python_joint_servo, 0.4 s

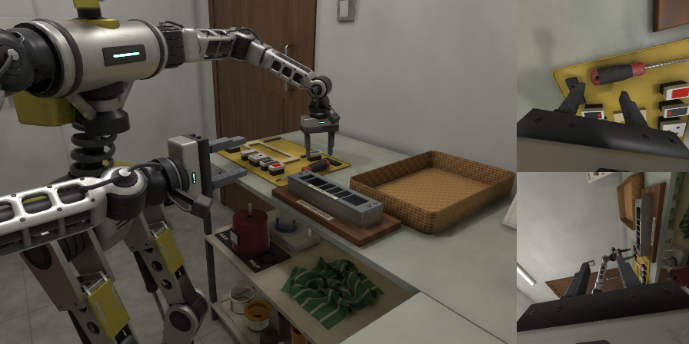R joints 17 60 -51 133 -13 2 -29, 358 -44 1029, 46 89 0, 0 0 -100, 48. L joints 92 80 -117 85 -90 63 -56, 388 518 858, 2 4 -100, -88 -48 -4, 62. Torso joints 443. Base. Camera 611 -598 1246, -34 86 -37, 93 36 -2
right.servo_j([0.297, 1.052, -0.888, 2.321, -0.220, 0.036, -0.501])
right.gripper.move(0.048)
left.servo_j([1.600, 1.389, -2.046, 1.484, -1.567, 1.106, -0.969])
left.gripper.move(0.062)
torso.move(0.443)
base.move(0.000, 0.000, 0.000)

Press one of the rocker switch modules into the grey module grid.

right.servo_j([0.293, 1.049, -0.887, 2.318, -0.222, 0.039, -0.503])
left.servo_j([1.632, 1.409, -2.073, 1.459, -1.537, 1.109, -0.407])
torso.move(0.444)
